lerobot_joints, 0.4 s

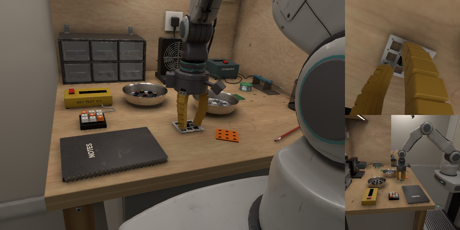R joints 6 47 99 34 -46, 498 -43 14, -2 0 -100, 64 -77 -2, 29. Torso joints 411. Camera -53 231 316, 84 -35 -42, -35 -93 7
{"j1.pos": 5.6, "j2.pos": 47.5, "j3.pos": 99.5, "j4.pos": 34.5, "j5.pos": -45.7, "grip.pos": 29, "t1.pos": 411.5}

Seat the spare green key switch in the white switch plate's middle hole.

{"j1.pos": 5.6, "j2.pos": 45.4, "j3.pos": 99.6, "j4.pos": 36.4, "j5.pos": -45.7, "grip.pos": 28, "t1.pos": 411.5}
